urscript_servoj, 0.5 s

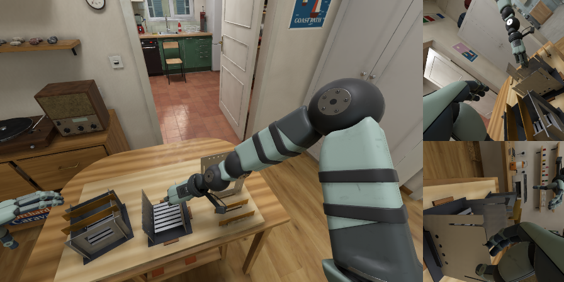R joints 136 18 26 122 -10 8 -104, 469 -21 140, 53 6 -85, -8 100 2, 22, tips 12 21 105, 20 57 105, 5 56 105, -8 34 55. L joints 169 86 21 106 41 -43 -109, 446 306 233, 19 -37 -91, -42 81 -42, 81, tips 13 22 96, 18 -101 97, 3 -102 98, -10 -102 95. Torso joints 739. Base. Camera 136 -25 644, 73 -25 -63, -32 -95 0
servoj([2.3700, 0.3090, 0.4548, 2.1352, -0.1805, 0.1441, -1.8095]) # right
rq_move(184) # right
set_thumb([0.012, 0.021, 0.105]) # right
set_index([0.020, 0.057, 0.105]) # right
set_middle([0.005, 0.056, 0.105]) # right
set_ring([-0.008, 0.034, 0.055]) # right
servoj([2.9483, 1.4943, 0.3617, 1.8504, 0.7145, -0.7558, -1.9000]) # left
rq_move(0) # left
set_thumb([0.013, 0.022, 0.096]) # left
set_index([0.018, -0.101, 0.097]) # left
set_middle([0.003, -0.102, 0.098]) # left
set_ring([-0.010, -0.102, 0.095]) # left
set_torso([0.739])
set_base([0.000, 0.000, 0.0000])

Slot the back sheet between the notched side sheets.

servoj([2.4923, 0.4060, 0.4723, 2.1215, -0.1277, 0.0292, -1.6410]) # right
set_middle([0.005, 0.057, 0.104]) # right
servoj([2.9449, 1.4909, 0.3614, 1.8494, 0.7087, -0.7566, -1.8974]) # left
set_thumb([0.013, 0.023, 0.096]) # left
set_middle([0.003, -0.102, 0.097]) # left
set_ring([-0.011, -0.102, 0.094]) # left
set_base([0.000, 0.000, -0.0001])
